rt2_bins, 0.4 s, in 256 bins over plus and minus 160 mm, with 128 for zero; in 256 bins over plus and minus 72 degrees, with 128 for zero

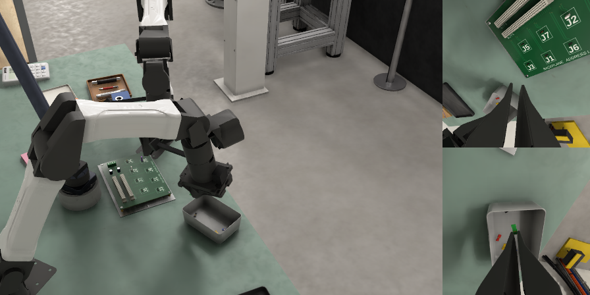R 289 61 80, 9 18 -98, 4 98 18, 5. L 137 106 117, 25 -37 -89, 1 92 -38, 10. Camera 720 -691 916, -34 70 -63, 90 44 0

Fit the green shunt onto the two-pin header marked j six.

0 104 130 147 143 164 83 248 171 121 142 100 123 164 220
